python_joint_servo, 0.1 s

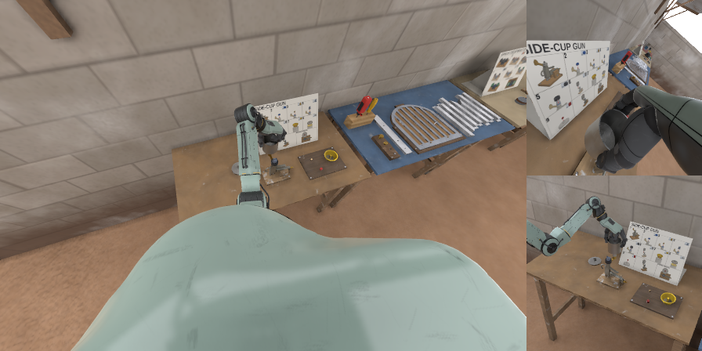R joints 16 29 87 -35 -100 58, 641 -275 244, 0 0 -100, 8 -100 0, 81, tips 19 5 149, 31 105 150, 8 105 150, -14 51 67. Torso joints 819. Base. Camera 93 -24 942, 46 -18 -87, -36 -93 0
arm.servo_j([0.280, 0.507, 1.524, -0.614, -1.740, 1.016])
arm.gripper.move(0.081)
arm.move_thumb(0.019, 0.005, 0.149)
arm.move_index(0.031, 0.105, 0.150)
arm.move_middle(0.008, 0.105, 0.150)
arm.move_ring(-0.014, 0.051, 0.067)
torso.move(0.819)
base.move(0.000, 0.000, 0.000)

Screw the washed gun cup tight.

arm.servo_j([0.337, 0.433, 1.649, -0.448, -1.603, 0.684])
arm.gripper.move(0.092)
arm.move_thumb(0.018, 0.000, 0.149)
arm.move_index(0.031, 0.111, 0.150)
arm.move_middle(0.008, 0.110, 0.150)
arm.move_ring(-0.014, 0.049, 0.073)
